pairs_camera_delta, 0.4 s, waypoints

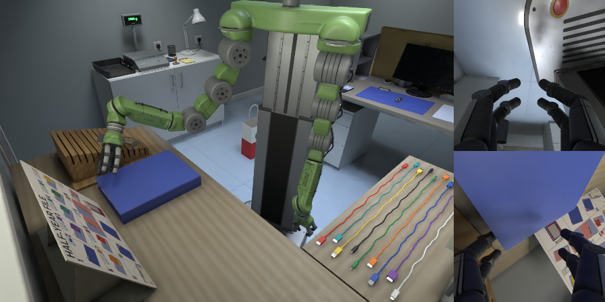R -443 75 1031, -11 97 -22, 53 -13 -84, 102, tips 18 -59 147, 18 59 147, -18 59 146, -18 -59 147. L 408 407 1459, 25 66 71, -70 -38 60, 29, tips 18 23 146, 18 -22 147, -18 -22 147, -18 22 147. Base. Camera 1576, 1 -84 -55

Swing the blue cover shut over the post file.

R: position x=-4 y=-4 z=+0 rotation rx=+7.4 ry=-2.9 rz=+5.4 grip=-1 thumb thumb_x=+0 thumb_y=+0 thumb_z=+0 index index_x=+0 index_y=+0 index_z=+0 middle middle_x=+0 middle_y=-1 middle_z=+0 ring ring_x=+0 ring_y=+0 ring_z=+0 | L: position x=+0 y=+0 z=+0 grip=+1 thumb thumb_x=+0 thumb_y=+0 thumb_z=+1 index index_x=+0 index_y=-1 index_z=+0 middle middle_x=+0 middle_y=-1 middle_z=+0 ring ring_x=+0 ring_y=+1 ring_z=+0 | base forward=+0 left=+0 turn_left=+0.0
